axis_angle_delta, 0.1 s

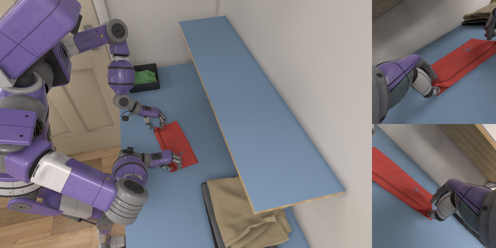R 461 -79 786, 43 -8 -90, 90 14 42, 22, tips 15 28 125, 21 65 126, 4 65 126, -12 62 121. L 426 153 786, 17 -14 -98, -98 2 -17, 22, tips 15 -28 124, 21 -65 125, 4 -65 125, -12 -63 122. Base. Camera 416 -625 1700, 13 64 -76, 97 -23 -3

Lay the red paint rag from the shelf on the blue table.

right position: -0.5 -0.1 0.1; rotation: -0.38 0.91 0.13 0.1; gripper: 2.3; thumb: -0.1 -0.1 0.0; index: 0.0 0.1 -0.1; middle: 0.0 0.1 0.0; ring: 0.0 0.3 0.1
left position: -0.5 -0.1 0.1; gripper: 2.3; thumb: 0.0 0.0 0.0; index: 0.0 0.0 0.1; middle: 0.0 -0.1 0.0; ring: 0.0 -0.3 0.0
base: 0.0 0.0 0.0
